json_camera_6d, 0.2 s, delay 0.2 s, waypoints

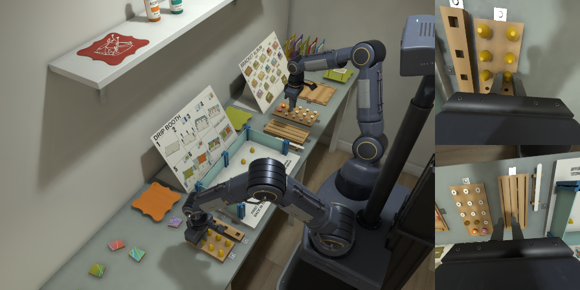R 356 -182 1552, 6 72 69, -55 60 -58, 16. L -57 354 1200, 6 72 69, -55 61 -58, 20. Base. Camera 1097, -6 -72 -69
{"right": {"position": [0.356, -0.182, 1.552], "rotation": [0.834, 0.343, -0.432, -0.548, 0.600, -0.582], "gripper": 0.016}, "left": {"position": [-0.057, 0.354, 1.200], "rotation": [0.835, 0.342, -0.431, -0.547, 0.606, -0.578], "gripper": 0.020}, "base": [0.000, 0.000, 0.000]}

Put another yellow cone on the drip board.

{"right": {"position": [0.357, -0.182, 1.553], "rotation": [0.834, 0.343, -0.432, -0.548, 0.600, -0.583], "gripper": 0.016}, "left": {"position": [-0.059, 0.302, 1.159], "rotation": [0.837, 0.344, -0.426, -0.544, 0.605, -0.581], "gripper": 0.000}, "base": [0.000, 0.000, 0.000]}
